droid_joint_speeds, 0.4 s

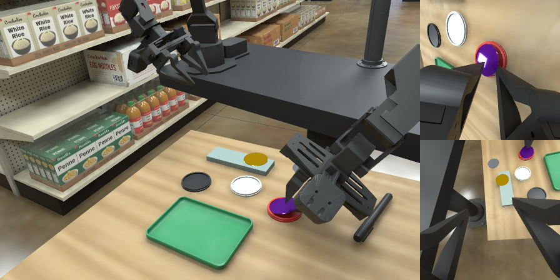R joints 26 22 89 46 70 81, 418 -140 164, -21 65 -73, 95 31 0, 66. L joints 24 36 88 42 44 6, 507 164 27, 8 -54 -84, -14 82 -55, 18. Camera 909 397 415, -60 -63 -49, -69 72 -8

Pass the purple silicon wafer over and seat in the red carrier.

[0.00, 0.00, 0.00, 0.00, 0.00, 0.00, 0.00, -0.03, -0.02, 0.05, 0.00, 0.00, -0.06, 0.72]
